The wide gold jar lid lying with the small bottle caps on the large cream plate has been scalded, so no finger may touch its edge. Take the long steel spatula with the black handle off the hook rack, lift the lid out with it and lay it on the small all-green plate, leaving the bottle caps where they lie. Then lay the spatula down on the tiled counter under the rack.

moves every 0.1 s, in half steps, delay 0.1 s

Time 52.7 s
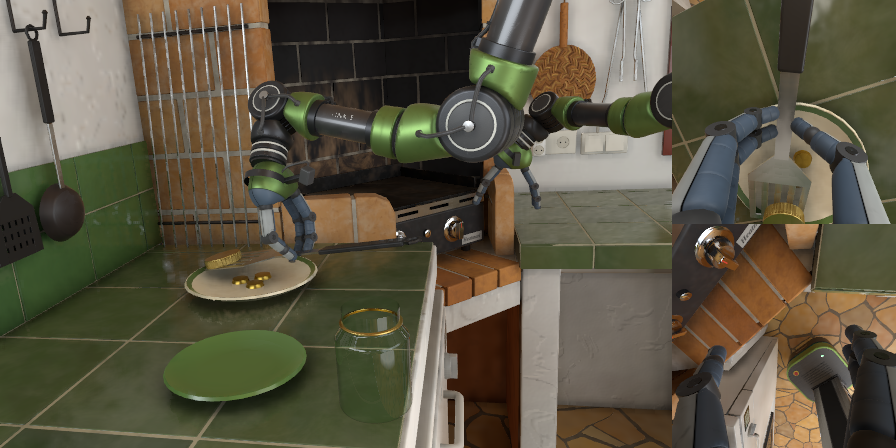C515 R600584599490599512599511494126t500425646i512574647m488574647e659522513 L478569476526597497443513419012t500516645i512487646m488487646e548520449

L511512504501496516500
L509510498500500518500
L509508496502502519500
L507504495507502518500
L507496493509500518500t500480492m500519491
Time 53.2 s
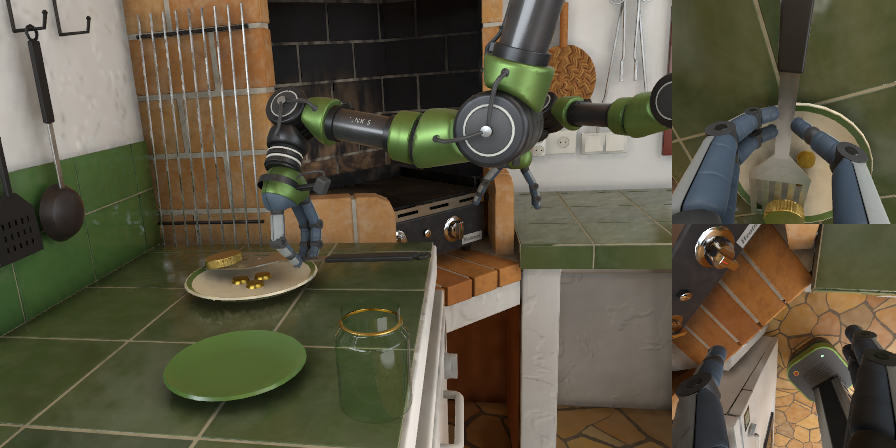C515 R600584599490599512599511494126t500425646i512574647m488574647e659522513 L479572477515599500444508417012t500516645i512487646m488487646e555522446

L508484491511500518500
L511474488511500516500
L510476490508500512500
hold
hold
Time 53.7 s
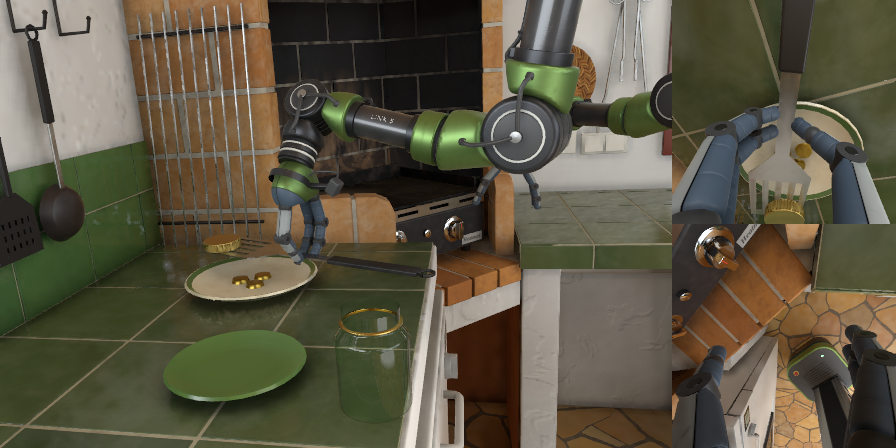C515 R600584599490599512599511494126t500425646i512574647m488574647e659522513 L481569476502600507443507418012t500516645i512487646m488487646e562523442

hold
L500498500
hold
hold
L512494480500494502500
